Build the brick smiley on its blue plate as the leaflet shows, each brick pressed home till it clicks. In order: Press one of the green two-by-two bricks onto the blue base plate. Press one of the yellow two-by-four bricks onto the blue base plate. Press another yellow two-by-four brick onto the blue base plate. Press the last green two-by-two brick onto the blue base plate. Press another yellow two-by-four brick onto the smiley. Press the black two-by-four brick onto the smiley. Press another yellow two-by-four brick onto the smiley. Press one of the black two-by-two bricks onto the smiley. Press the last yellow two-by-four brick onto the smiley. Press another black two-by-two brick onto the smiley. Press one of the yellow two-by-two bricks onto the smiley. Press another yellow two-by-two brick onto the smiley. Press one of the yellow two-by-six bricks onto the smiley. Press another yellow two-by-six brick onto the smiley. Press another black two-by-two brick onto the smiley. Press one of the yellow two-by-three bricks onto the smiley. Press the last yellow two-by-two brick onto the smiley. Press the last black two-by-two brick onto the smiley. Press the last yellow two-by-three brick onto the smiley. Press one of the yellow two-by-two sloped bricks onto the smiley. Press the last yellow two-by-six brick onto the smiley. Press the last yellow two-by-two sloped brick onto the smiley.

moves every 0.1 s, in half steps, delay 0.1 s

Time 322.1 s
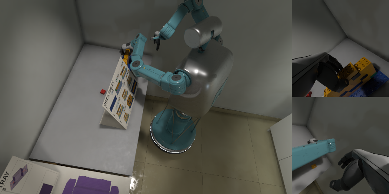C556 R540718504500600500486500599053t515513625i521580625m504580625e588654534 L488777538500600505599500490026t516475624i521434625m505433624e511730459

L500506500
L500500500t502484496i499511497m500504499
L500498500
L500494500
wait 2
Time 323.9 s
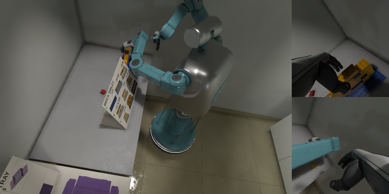C556 R540718504500600500486500599053t515513625i521580625m504580625e588654534 L493771537501600505600500490049t516485625i521421625m505421625e510727459

L520516499
L504524498
L504528498
L508536497i500499500
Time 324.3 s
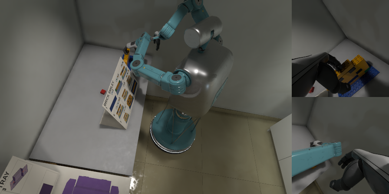C556 R540718504500600500486500599053t515513625i521580625m504580625e588654534 L497773537499600505600501490051t515487625i521420625m505420624e511730459

L508544497m499499502
L507546498
L507548498m499500503
Lm500500504
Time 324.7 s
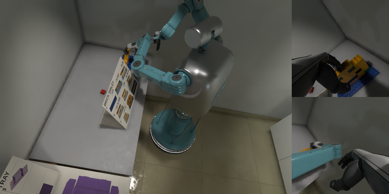C556 R540718504500600500486500599053t515513625i521580625m504580625e588654534 L498775537496600506599505490053t515487625i521419625m504419623e512731460

Li501501501
Lm500501505
hold
Lm500502505
R486494506 L507546495t500501500i501501500m500501504
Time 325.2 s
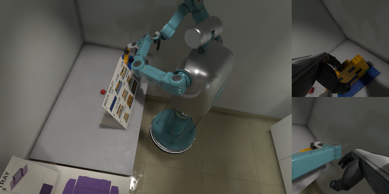C556 R540718504500600500486500599053t515513625i521580625m504580625e588655534 L498775537495600506599506491053t515487625i521419626m504418624e512731460

R470484513500500500500
R449476521e482520503 L503532497m500501504
R429474528e475528502 L494508498i500501500
R420476533 L491496498m500501504
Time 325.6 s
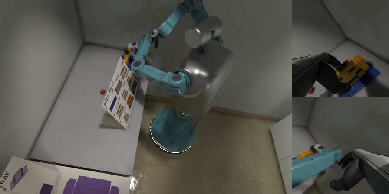C556 R535715506500600500486500599053t515513625i521580625m504580625e587656534 L498774537495600506599506490054t515487625i522418626m504418625e512731460

R415476532501500501500 L494496498
R418480529 L504494498501500496500m500497502
R424488529e465536479 L516486500502502504500m500498500
R436496526 L531490498502504507500m500498499
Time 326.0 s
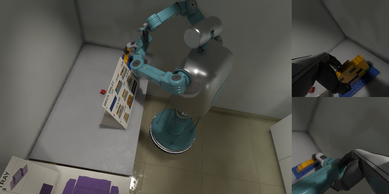C556 R518710512501600500486500599053t515513625i521580625m504580625e580661530 L497773537499600505599502490053t515487625i522419626m504419629e511730460

R450500520 L548508491497506503500m500499498e503506500
R467500513 L559532485494506498500m500500497e507518498
R485502505 L566552483494508495500e514530496
R496502502 L560566486494508495500e520538496
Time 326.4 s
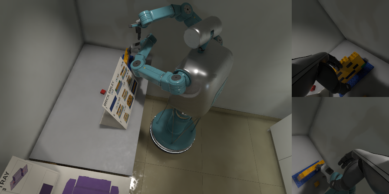C556 R507709517500600500486500599053t515513625i521580625m504580625e575667526 L506774535496600504599504486054t515488625i522419626m504418627e512732460

L547574489496506496500e520538496
L531570493
L514558496499502499500
L504538498
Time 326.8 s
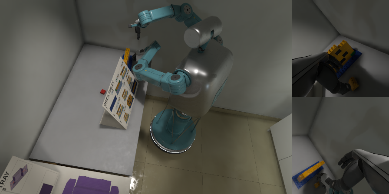C556 R507710517500600501486499599053t515513625i521580625m504580625e575667525 L517788533499600501598501482054t515488625i522419626m504419625e516739459

hold
L500504500
hold
hold
L501526499499498499500t500495500i499505500m500505500
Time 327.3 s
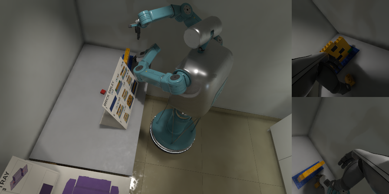C556 R507710517500600501486499599053t515513625i521580625m504580625e575667525 L517793533499600501598501481054t515488625i522419626m504419625e517741458

L501550499
L501552499i500505500m500505500
L500538500t500496500i500505500m500505500
L500522500t500496500i500506500m500505500
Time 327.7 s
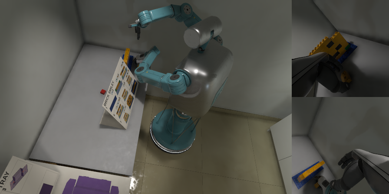C556 R507710517500600501486499599053t515513625i521580625m504580625e575667525 L517801532500600500598500482045t515483625i521424626m504423625e520745458

L500512500t500496500i500506500m500505500
Lt500495500i500506500m500505500
L500502500t500495500i500506500m500505500
Lt500495500i500506500m500505500
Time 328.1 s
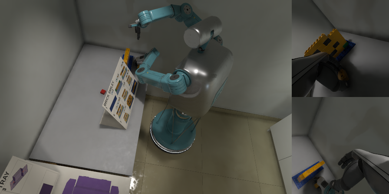C556 R507710517500600501486499599053t515513625i521580625m504580625e575667525 L517804532500600500598500482034t515479625i521431626m504429625e521746458

Lt500499500i500501500m500505500
Lt500498499i500502499m500501499
Lt501491498i500506498m500501499
Lt501485497i500509498m500503499
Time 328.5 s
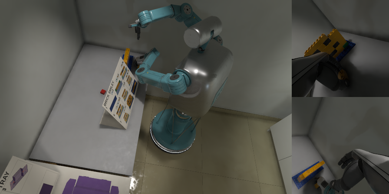C556 R507710517500600501486499599053t515513625i521580625m504580625e575667525 L517804532500600500598500482029t515478625i521434626m504433626e521746458

Lt501482496i499511497m500505499
Lm500505498
L499486501i499512497m500506498
L497460503t502483496e486480501
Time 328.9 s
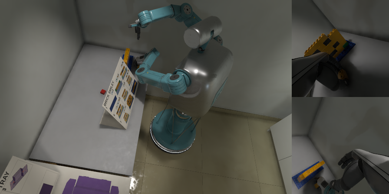C556 R507710517500600501486499599053t515513625i521580625m504580625e575667525 L517804532500600500598500482027t515475624i521434626m504433625e521746458

L496450502501508501500e476474497
L497462500501520501500
L497478497500530500500
L497482497499536499500
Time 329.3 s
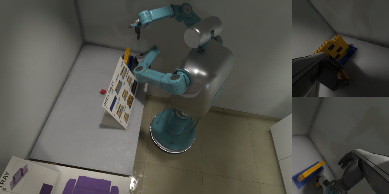C556 R507710517500600500486499599053t515513625i521580625m504580625e575667525 L517796533499600501597501476027t515476625i521435626m504433625e517742457

L497482495499540499500
L497482495500540500500
L495484493500538500500
L495484493500538500500
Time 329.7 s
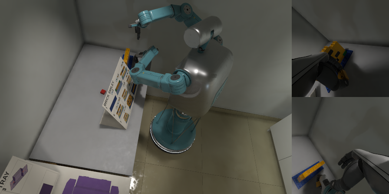C556 R507710517500600500486500599053t515513625i521580625m504580625e575667525 L516792532499600500587501450027t515476625i521435626m504433625e510740451

L494484495501540499500e468478466
L493484493501540499500
L494484492500538500500
L494484492500538500500
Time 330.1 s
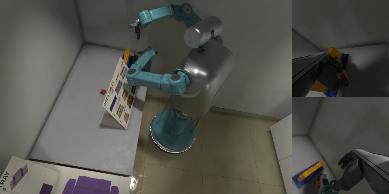C556 R507710517500600500486500599053t515513625i521580625m504580625e575667525 L515789530500600501569501427027t515476625i521435626m504433625e503736444

L495484493500538500500
L494484492499538499500
L494482492499538499500
L494484492501540499500
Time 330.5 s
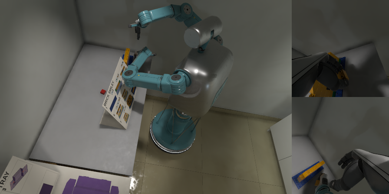C556 R507710517500600500486500599053t515513625i521580625m504580625e575667525 L514785529500600500546501411027t515476625i521435626m504433625e499732438

L494484492501540499500e482472478
L494484492500538500500
L494484492500538500500
L494486492500538500500
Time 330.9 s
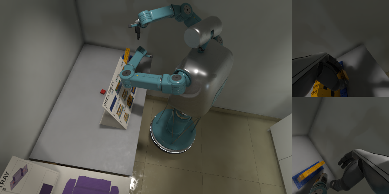C556 R507710517500600500486499599053t515513625i521580625m504580625e575667525 L513782527500600501519501402027t515476625i521435626m504433625e495727433

L494484492500540500500
L492484491500540500500
L494484492500538500500
L494486492500538500500
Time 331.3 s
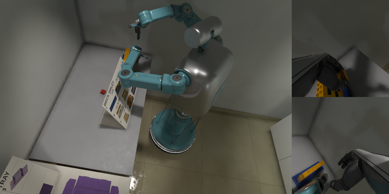C556 R507710517500600500486499599053t515513625i521580625m504580625e575667525 L511779525500600501490501401027t515476625i521435626m504433625e493723431

L494486492500540500500
L494486492500540500500
L494486492500540500500
L494486492497540500500
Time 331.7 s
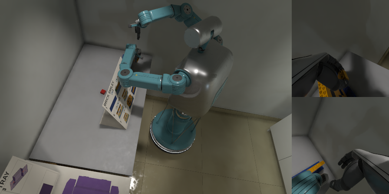C556 R507710517500600501486499599053t515513625i521580625m504580625e575667525 L510775524500600501462501407027t515476625i521435626m504433625e493722430

L495486493500540500500
L495486493500538500500
L494488492500538500500
L494488492499540501500
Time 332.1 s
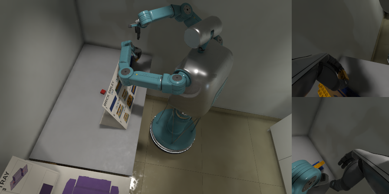C556 R507710517500600501486499599053t515513625i521580625m504580625e575667525 L509772522501600501438501422027t515476625i521435626m504433625e494722434

L494490492499540501500
L495488493500538500500
L495490493500538500500
L494490495500540500500e512484535
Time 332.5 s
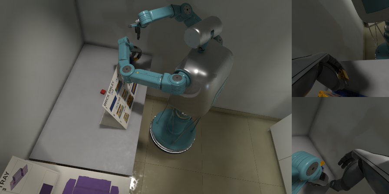C556 R507710517500600501486499599053t515513625i521580625m504580625e575667525 L508770520501600501418501443027t515476625i521435626m504433625e496722439

L496492496499538501500
L496492496499536501500
L498496496500532500500
L500496497500524500500
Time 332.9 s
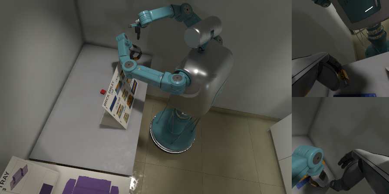C556 R507710517500600501486499599053t515513625i521580625m504580625e575667525 L507768519501600500405501468027t515476625i521435626m504433625e499719446

L500498500500514500500
L500500500499506501500
hold
hold
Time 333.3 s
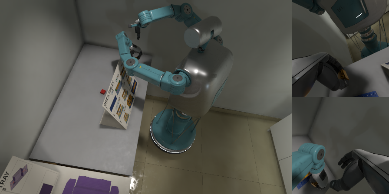C556 R507710517500600501486499599053t515513625i521580625m504580625e575667525 L507768519501600500402501480027t515476625i521435626m504433625e501718450

L500500500500500500500
B501501499
B507505492
B519512479
B532520465
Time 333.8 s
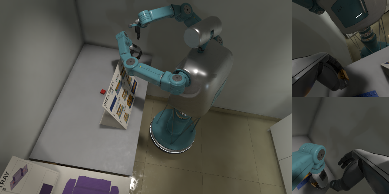C556 R506709518500600501487499599053t515513625i521580625m504580625e574667526 L506767520500600500402500481027t515476625i521435626m504433625e499718451

B541526455
B546529450
B546528449
B542525454
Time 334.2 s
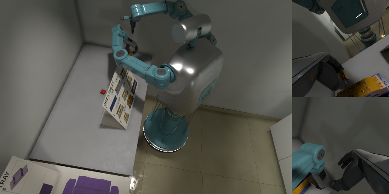C556 R496710534500600501500499600053t515513625i521580625m504580625e565667533 L497768536501600500400501493027t515476625i521435626m504433625e481718469

B533521463
B521514476
B508505490
hold
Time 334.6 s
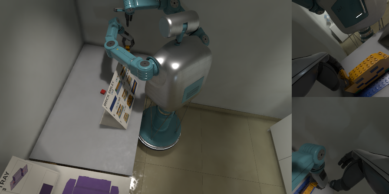C556 R489710550500600500511500599053t515513625i521580625m504580625e558667541 L490768552501600500400501505027t515476625i521435626m504433625e467718487

hold
hold
hold
hold
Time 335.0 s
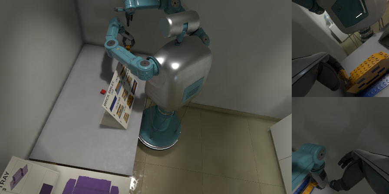C556 R490710550500600501511499599053t515513625i521580625m504580625e558667541 L490768552500600500400500505027t515476625i521435626m504433625e467718487

hold
hold
hold
L501516503
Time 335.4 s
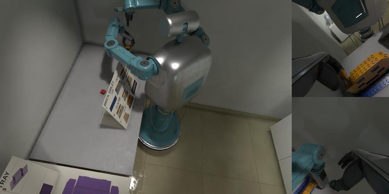C556 R490710550500600501512499599053t515513625i521580625m504580625e558667541 L490768552501600500400501505027t515476625i521435626m504433625e467718487

L503530504497500501500
L501536503
L500532500
L499526497
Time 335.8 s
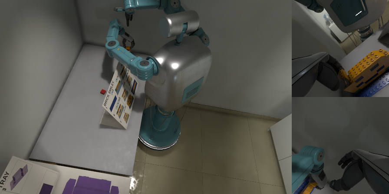C556 R490710550500600501512499599053t515513625i521580625m504580625e558667541 L491773552500600499400500505027t515476625i521435626m504433625e469720488

L499518497t501483495i500512496m500505498
L499510497
L499506497
L501504498
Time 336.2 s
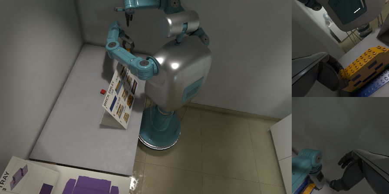C556 R490710550500600501512499599053t515513625i521580625m504580625e558667541 L490777552500600499400500505027t515476624i521435626m504434625e469723488

hold
L500500500
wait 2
L500504500
L500508500
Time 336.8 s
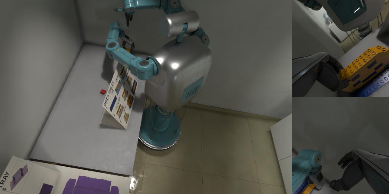C556 R490710550500600501512499599053t515513625i521580625m504580625e558667541 L490777551500600499400500505027t514476624i521435625m504434625e469723488

L500508500
L500508500
hold
hold
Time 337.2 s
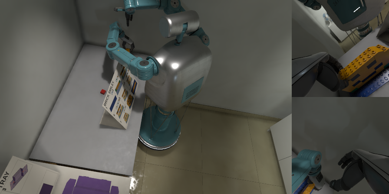C556 R490710550500600501512499599053t515513625i521580625m504580625e558667541 L490778551500600499400500505026t515476624i521435625m504434625e469723488

L497518501t502479495i499513496
L496528500t503468490i499520493m500508498
L496526500t504466488i499522492m500510497
Lt504466487m500511496
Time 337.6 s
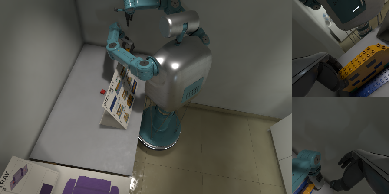C556 R490710550500600501512499599053t515513625i521580625m504580625e558667541 L490779552501600499400501505026t515475624i521435625m504434625e470724488

Lt504466487
hold
hold
R514494485500498500500 L498510499t502482495i499512496m500505498
R532488467 L501502498t500501500i500501500m500501500
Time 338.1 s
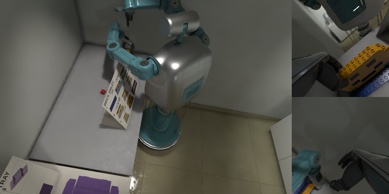C556 R490710550500600501512499599053t515513625i521580625m504580625e558667541 L490779552501600499400501505025t515475624i522435625m504434625e470724488

R550490454500498500500 L503498499i500499500m500499500
R560496443500496500500 L500494500t500501500i500499500m500499500
R563502438498496499500e534472513 L497470501t500501500i500498500m500498500
R563506438498496499500e531466500 L496444503503500499500t500502500i500497500m500497500
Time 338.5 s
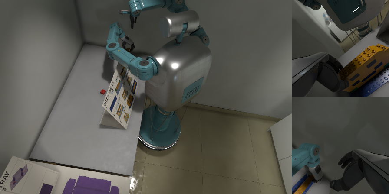C556 R499708540499600501509499600053t515513625i521580625m504580625e564663544 L490779551500600499400500505030t515478624i522433626m504432625e470724488

R559510440e529464492 L496420503t500508500i500489500m500491500
R554516447499498497500e520474492 L499406502t500512500i500485500m500486500
R543516459e513486496 L500404500t501515500i499483500m500483500
R531514471498498499500 L501414498t501512500i499487500m500487500e493452505
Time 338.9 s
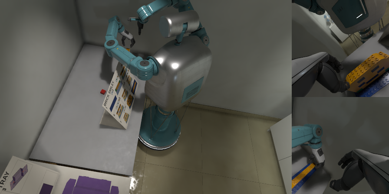C556 R512710528499600501507499600053t515513625i521580625m504580625e570656544 L490763552500600500400500505046t515484624i522423626m504424625e467716487

R514508485498498499500 L501430498498500499500
R505502494 L501448498t500503500
L502474501
L500492500
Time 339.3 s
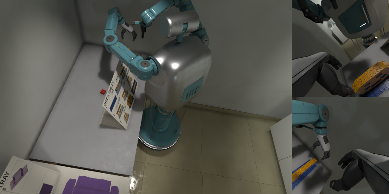C556 R516712524499600500505500600053t515513625i521580625m504580625e571655543 L490748552500600500400501505070t515496624i521411626m504411625e466708488

hold
L500500500
hold
hold
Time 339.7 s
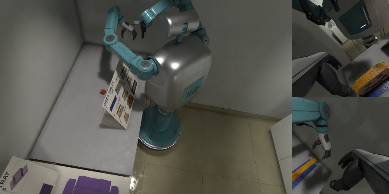C556 R516712524500600500506500600053t515513625i521580625m504580625e571655544 L490747552501600499400501505070t515496624i521411626m504411625e466708488

hold
hold
hold
hold
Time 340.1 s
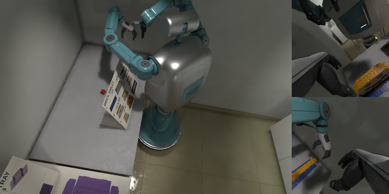C556 R516712524500600500506500600053t515513625i521580625m504580625e571655544 L490747552501600499400501505070t515496624i521411626m504411625e466708488

done
